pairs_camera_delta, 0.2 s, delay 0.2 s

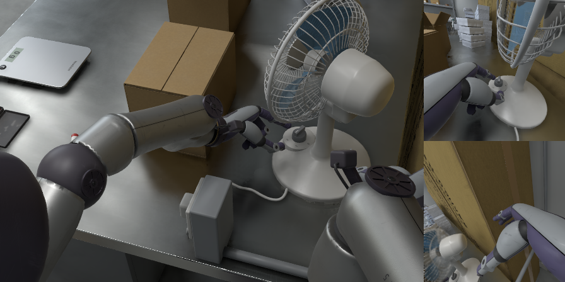R 249 30 758, 1 -21 98, 98 -21 -6, 106, tips 16 -12 136, 28 115 137, 5 116 138, -18 116 134. L 132 13 1208, 68 60 43, -29 75 -59, 3, tips 31 -52 133, 28 -115 137, 5 -28 84, -11 -24 77. Camera 960, -5 -69 -72

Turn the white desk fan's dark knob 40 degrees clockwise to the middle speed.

R: position x=+0 y=+0 z=+0 | L: position x=-32 y=-10 z=-52 rotation rx=-1.2 ry=-1.1 rz=-2.5 thumb thumb_x=+0 thumb_y=+0 thumb_z=+0 index index_x=+0 index_y=+0 index_z=+0 middle middle_x=+0 middle_y=+0 middle_z=+0 ring ring_x=+0 ring_y=+0 ring_z=+0
